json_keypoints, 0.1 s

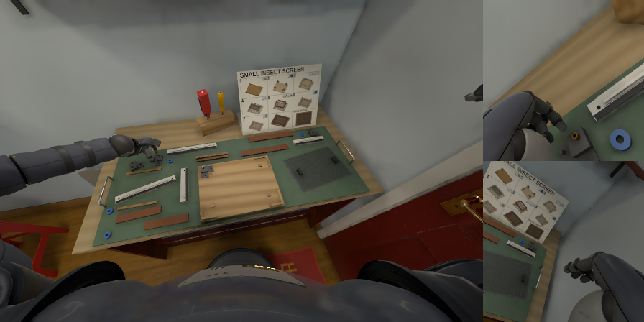R 339 -445 1279, 0 0 -100, 100 0 0, 96, tips 15 -12 123, 21 106 124, 4 106 125, -13 107 122, -28 104 102. L 570 398 860, 0 0 -100, -98 -19 0, 24, tips 15 -20 124, 15 -74 125, 7 -44 74, -10 -41 66, -21 -39 59. Base. Head 0 55. Camera 123 0 1457, 57 0 -82, 0 -100 0
{"right": {"points": [339.3, -444.9, 1398.7, 281.3, -444.8, 1278.7, 397.3, -444.8, 1278.7], "thumb": [14.9, -12.0, 123.1], "index": [21.1, 105.6, 124.2], "middle": [3.9, 106.3, 125.3], "ring": [-12.6, 106.7, 121.6], "little": [-28.2, 104.3, 102.2]}, "left": {"points": [570.4, 398.1, 979.8, 548.9, 394.4, 859.8, 591.8, 402.5, 859.8], "thumb": [14.8, -20.0, 124.4], "index": [15.0, -73.7, 125.4], "middle": [6.6, -43.6, 74.1], "ring": [-9.9, -40.6, 66.0], "little": [-21.1, -39.4, 59.3]}, "base": [0.0, 0.0, 0.000], "head": [-0.002, 0.960]}

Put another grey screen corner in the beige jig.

{"right": {"points": [339.0, -444.9, 1398.8, 281.1, -444.9, 1278.8, 397.1, -444.8, 1278.8]}, "left": {"points": [570.4, 398.1, 971.7, 548.8, 394.3, 851.7, 592.1, 402.6, 851.7], "thumb": [14.9, -19.6, 124.4], "index": [15.0, -73.9, 125.3], "middle": [6.5, -43.6, 74.2], "ring": [-9.9, -40.6, 66.1], "little": [-21.6, -39.6, 59.2]}}
